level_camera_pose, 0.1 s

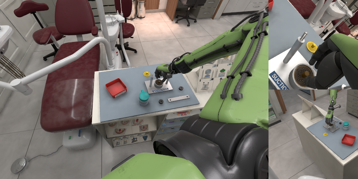R 167 576 502, 0 100 0, -54 0 84, 27, tips 15 26 124, 21 68 125, 4 68 125, -13 68 121. Base. Camera 663, 0 81 59, 100 0 0
R542644375500600500446500584027t500500500i500500500m500500500r500500500 B500500500

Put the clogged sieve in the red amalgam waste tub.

R542646375500600500446500584027
